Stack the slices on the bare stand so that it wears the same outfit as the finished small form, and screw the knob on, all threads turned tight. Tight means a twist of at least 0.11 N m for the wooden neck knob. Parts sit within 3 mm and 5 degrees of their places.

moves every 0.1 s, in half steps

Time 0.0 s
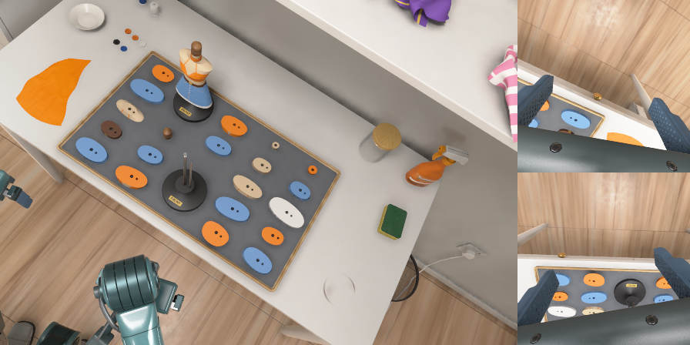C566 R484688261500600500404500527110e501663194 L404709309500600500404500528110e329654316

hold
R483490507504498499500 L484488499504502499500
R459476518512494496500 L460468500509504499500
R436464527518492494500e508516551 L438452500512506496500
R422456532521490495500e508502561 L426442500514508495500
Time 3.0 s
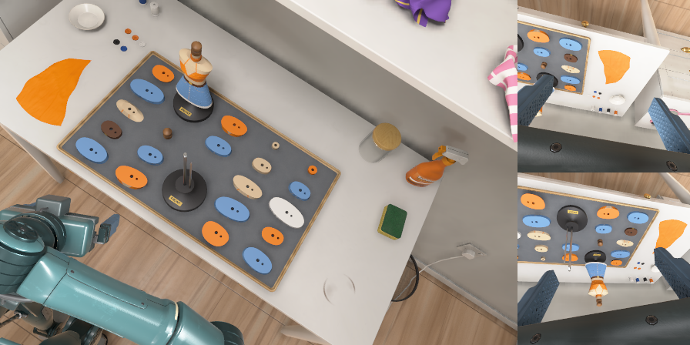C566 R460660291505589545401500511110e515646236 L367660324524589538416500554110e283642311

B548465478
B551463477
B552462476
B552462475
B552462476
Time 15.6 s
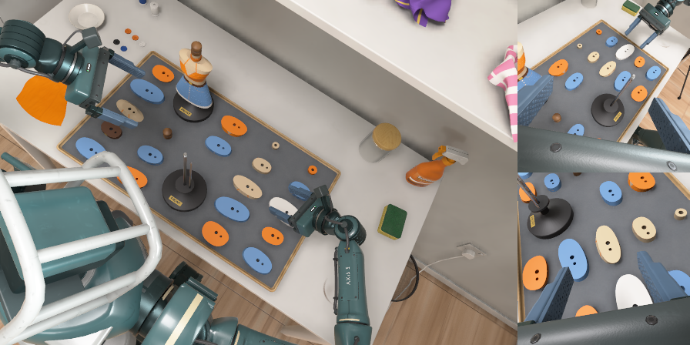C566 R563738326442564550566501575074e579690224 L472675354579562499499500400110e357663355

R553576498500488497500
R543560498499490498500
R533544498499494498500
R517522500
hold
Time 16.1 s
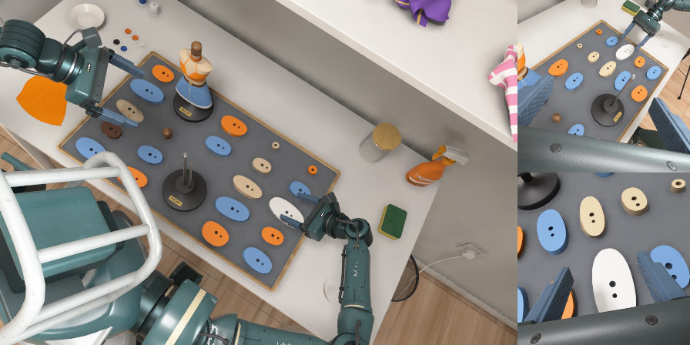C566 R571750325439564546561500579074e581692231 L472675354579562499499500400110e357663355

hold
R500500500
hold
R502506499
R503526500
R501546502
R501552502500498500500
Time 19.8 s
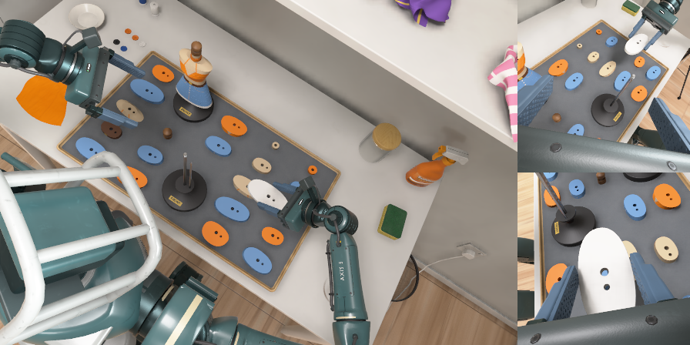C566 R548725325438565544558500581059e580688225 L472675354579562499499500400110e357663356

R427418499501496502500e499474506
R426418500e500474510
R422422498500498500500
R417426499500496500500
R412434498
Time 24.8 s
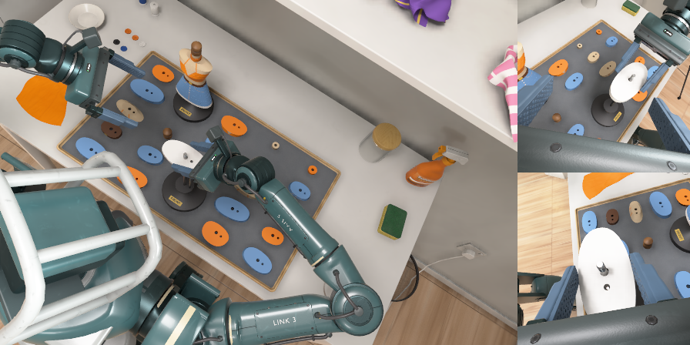C566 R496706338435564540552500585059e577667255 L472675354579562499499500400110e357663355

R500564500
R500580500
R500592500
R500596500
R500596500e502524523
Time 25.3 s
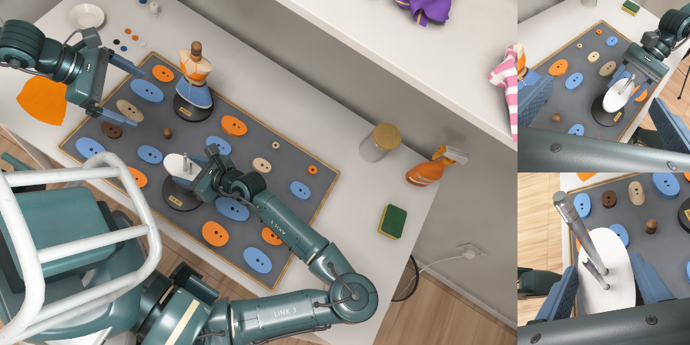C566 R496727338435564540552500585059e579675259 L472675354579562499499500400110e357663355

R500592500e498524528
R500580500499502498500e499526526
R500566500e501526519
R501548502e499518516
R503532500e497512512
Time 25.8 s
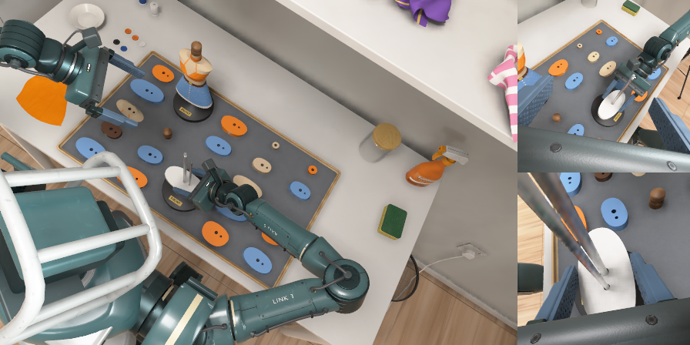C566 R496747338435565540553500585059e579682265 L472675354579562499499500400110e357663355

R500516500e499506506
Re500502503
R500500500
hold
R502500499500500500516
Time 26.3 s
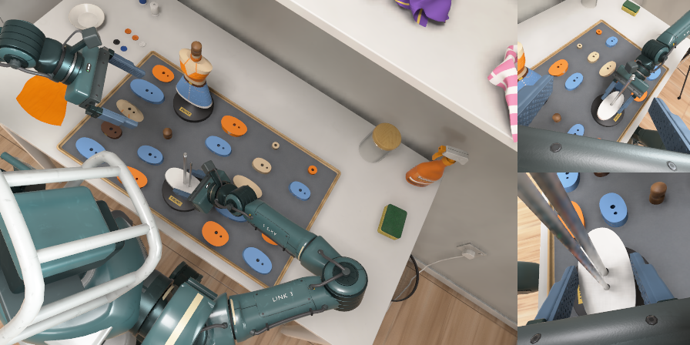C566 R496749338435565540553500585059e579682266 L472675354579562499499500400110e357663356

hold
hold
hold
hold
hold
R524488485 L497524520498504501464
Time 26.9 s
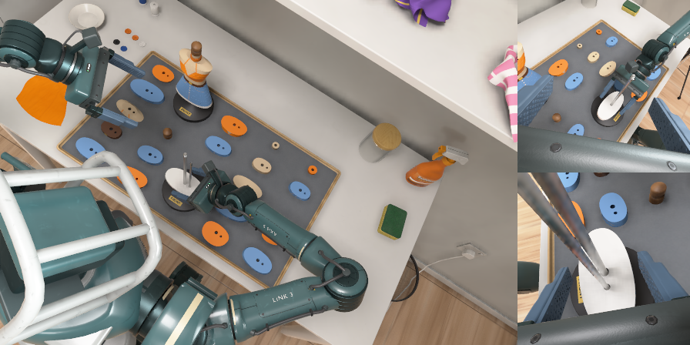C566 R496749338435565540553500585075e579682266 L472675354579562499499500400110e357663356

R549476469 L494548539500510503500
R565468460 L493566552500512503500
R570464461 L492574560500514503500
R576458462 L490578564500514503500
R580454464 L490578564501514504500
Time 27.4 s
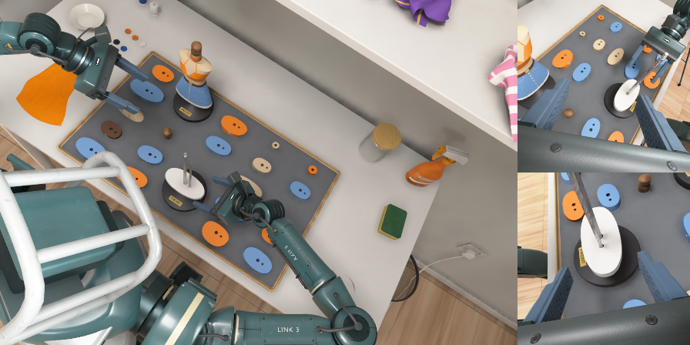C566 R513741328435565540553500585075e582687241 L470692368577563490488499401074e356673359

R580454467500498500500 L492578563502514503500
R575456470 L492578563502514503500
R561464475 L490578564501514504500e517512517
R546472481 L490578564501514504500e521508519
R526484491 L492576563502514503500
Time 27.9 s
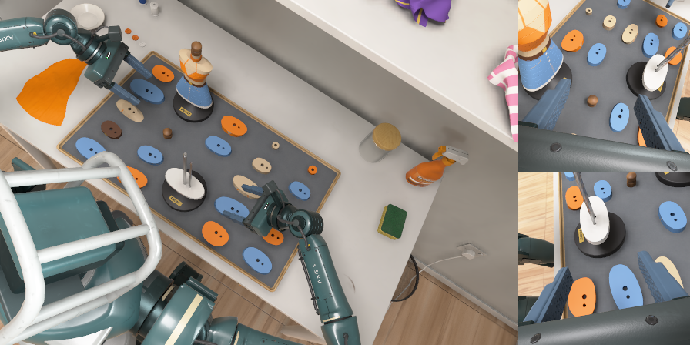C566 R530730321435565540552500585075e579689224 L468712385573566480474499403074e360678364

L492578563502514503500
L490578564502514503500
R500502500 L490578564502514503500
L490576564504514505500
R500500500 L492576563504514505500
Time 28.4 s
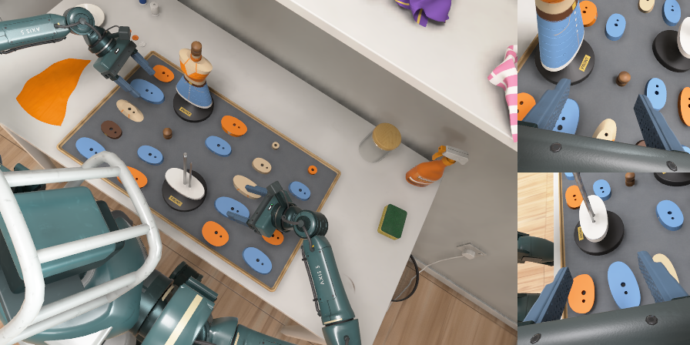C566 R531730320435565540552500585075e579689224 L466733402567568472462500408074e370684372

L492572560502512503500
L490566554502512503500e557524527
L491554546502510503500
L495540534501506502500
L497522520
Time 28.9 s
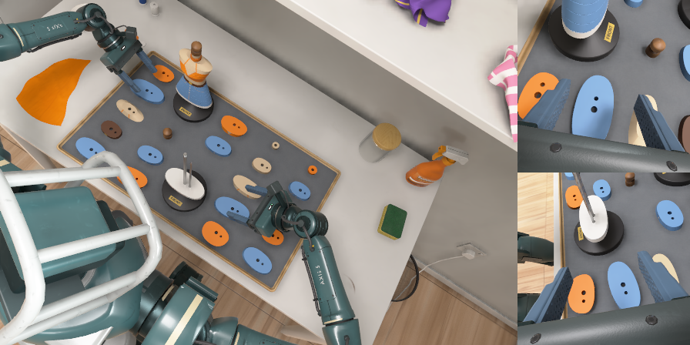C566 R531730320435565540552500585075e579689224 L464749415563570466452499412074e383691378

L499506506501502502500
L500500500
hold
L500504500
L502522499
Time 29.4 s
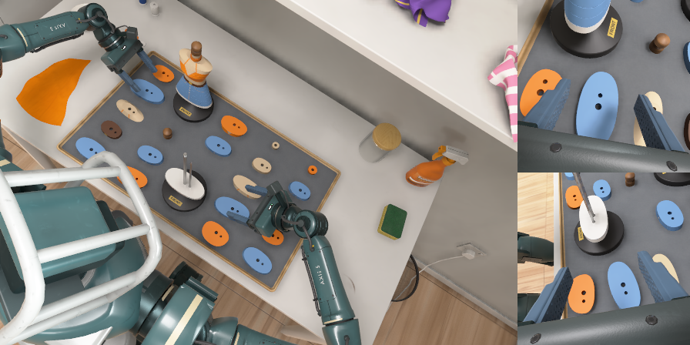C566 R531730320435565540552500585075e579689224 L464750416562571465452500412074e384691378

L502544496500498500500
L502550496
L500546497
L502536499
L500528500
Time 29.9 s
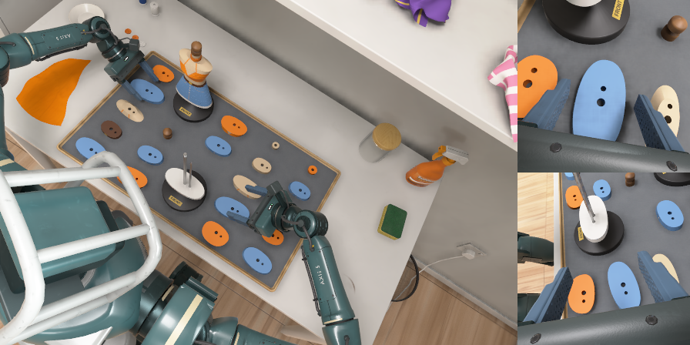C566 R531730320435565540552500585075e579689224 L464762415562571466452499412074e386697378

L500514500
hold
L500500500
hold
L500500500500500500496
hold
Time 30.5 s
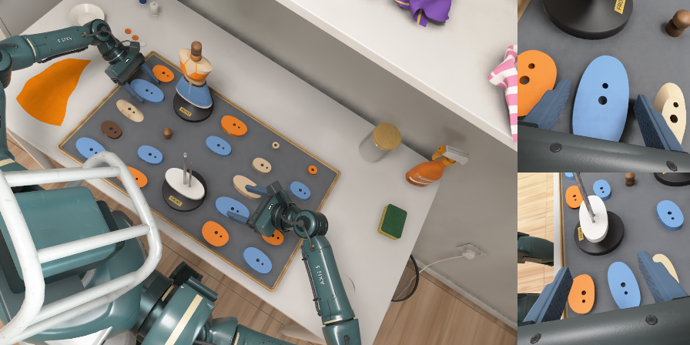C566 R531730320435565540552500585075e579689224 L464763415562571466452500412070e386698378

hold
L500500500500500500496
hold
L500500500500500500496
hold
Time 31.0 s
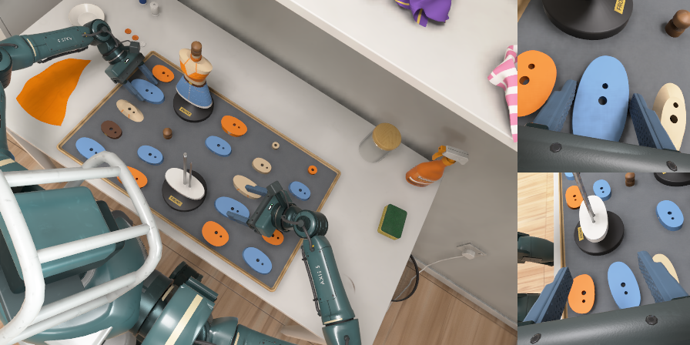C566 R531730320435565540552500585075e579689224 L464763415562571466452500412062e386698378

L500500500500500500496
hold
L500500500500500500496
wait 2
L500470497
L504438492
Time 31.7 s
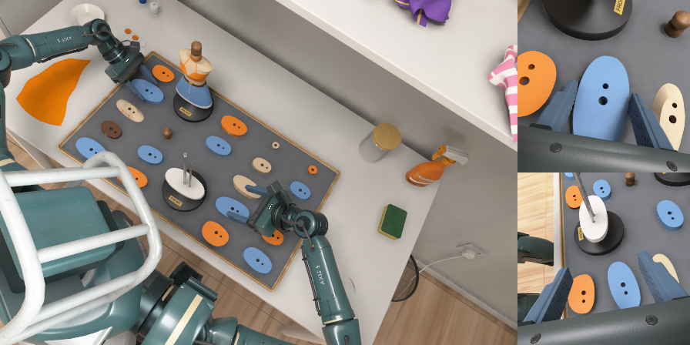C566 R531730321435565540552500585075e579689224 L464761415562571466452499412059e385697378

Re499500498 L513418478e476454495
L522418459500502500500e473454490
L530424443e475454489
L535430432499502498500
L538432427499502498500
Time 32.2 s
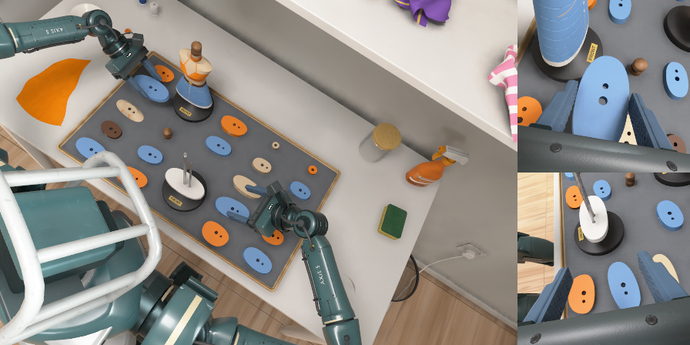C566 R531730320435565540552500585075e579688224 L470741403562571466452500412059e379685376

L538430427
L538430427500502500500
L537432428
L540432429499504498500
L538432430e511460495
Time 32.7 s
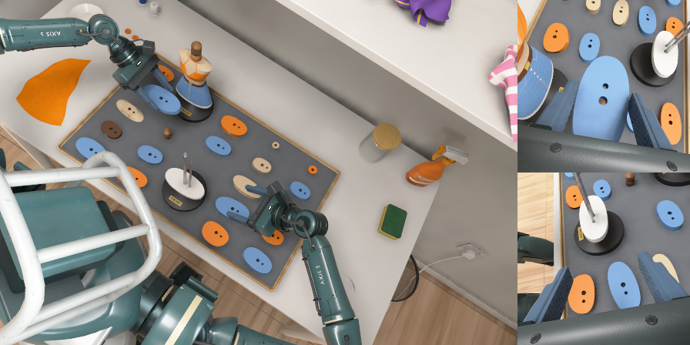C566 R531730320435565540552500585075e579688224 L480723383561571465450500413059e377676374

L537432428
L538430427500502500500
L538430427
L538432430500502500500
L535436432
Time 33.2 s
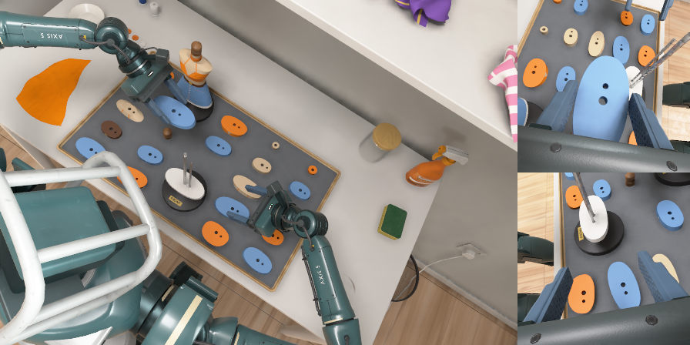C566 R531730320435565540552500585075e579688224 L491704364561571464449500414059e383665372

L533440436499502498500e529456489
L527450448499502498500
L520464463
R500500500 L510480480
hold
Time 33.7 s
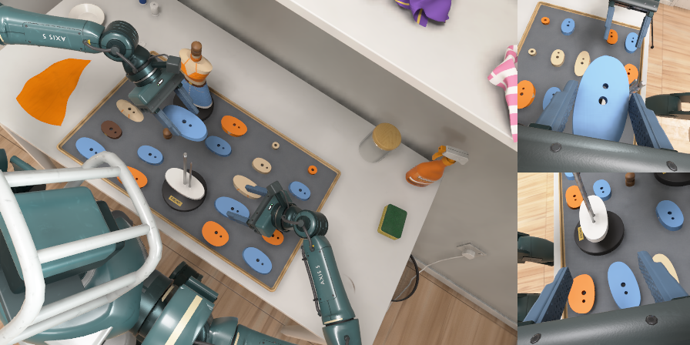C566 R531730320435565540552500585075e579688224 L497693352561571463448500415059e388657370

hold
L500500500
L501500494
L502500472
L505502446
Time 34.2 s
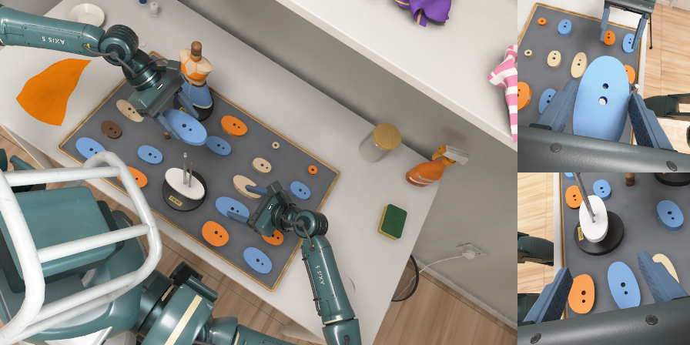C566 R531730320435565540552500585075e579688224 L497693348561570463448500415059e388656370

L507502435
L505502439
L503506456
L502510472
L501508487
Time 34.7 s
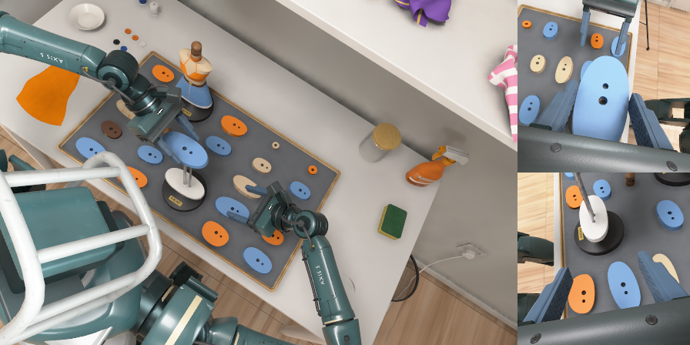C566 R531730320435565540552500585075e579688224 L498695336561571463448500415059e390652368

Le502494496
hold
hold
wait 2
L502502499
L502506499
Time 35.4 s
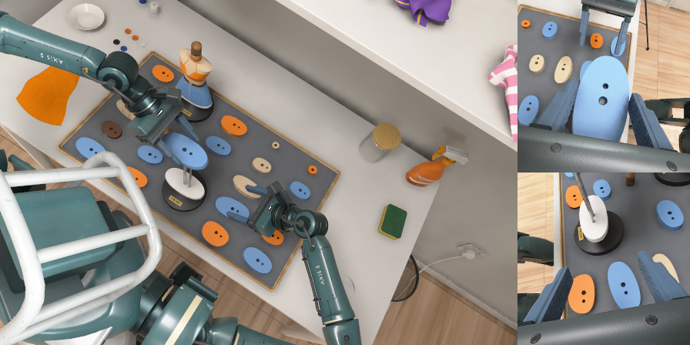C566 R531730320435565540552500585075e579688224 L498695336561570463448500415059e390651367

L502510499
L500512500
L500512500
L500500500
hold
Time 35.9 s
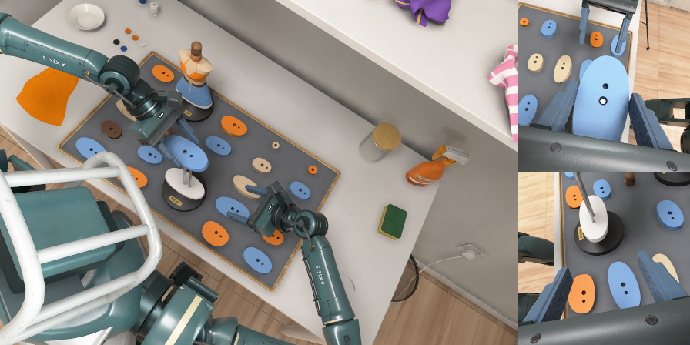C566 R531730320435565540552500585075e579688224 L498697336561570463448500415059e391652368

hold
hold
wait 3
L499498498
hold
L500498497
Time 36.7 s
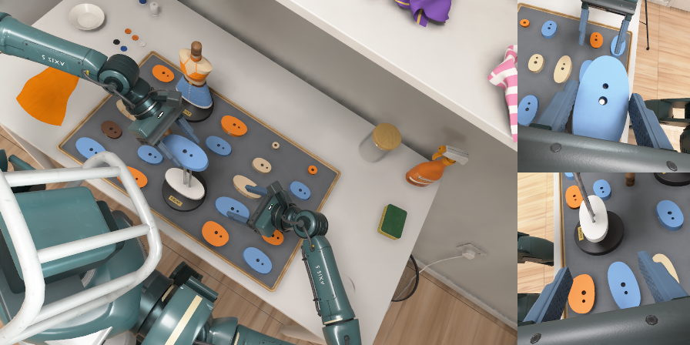C566 R531730320435565540552500585075e579688224 L498696335561570463448500415059e391651368

hold
hold
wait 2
L500504500
L500506500
L500508500
